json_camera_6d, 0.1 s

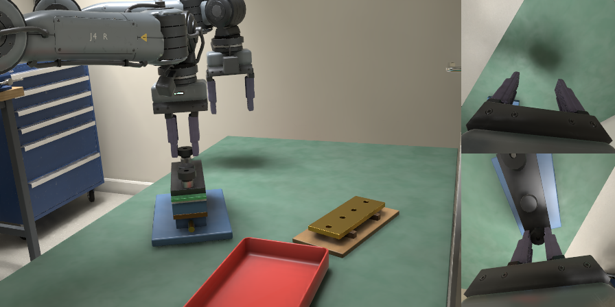R -83 -9 946, 6 95 29, -100 7 -2, 27. L 3 -106 1155, 6 95 29, 99 -9 9, 72. Base. Camera 1237, -6 -95 -29
{"right": {"position": [-0.083, -0.009, 0.946], "rotation": [0.036, 0.292, -0.956, -0.997, 0.069, -0.017], "gripper": 0.027}, "left": {"position": [0.003, -0.106, 1.155], "rotation": [-0.110, -0.287, 0.952, 0.992, -0.094, 0.086], "gripper": 0.072}, "base": [0.000, 0.000, 0.000]}

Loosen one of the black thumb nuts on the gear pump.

{"right": {"position": [-0.083, -0.008, 0.946], "rotation": [0.485, 0.229, -0.844, -0.872, 0.192, -0.449], "gripper": 0.000}, "left": {"position": [0.003, -0.106, 1.155], "rotation": [-0.110, -0.286, 0.952, 0.992, -0.094, 0.086], "gripper": 0.072}, "base": [0.000, 0.000, 0.000]}
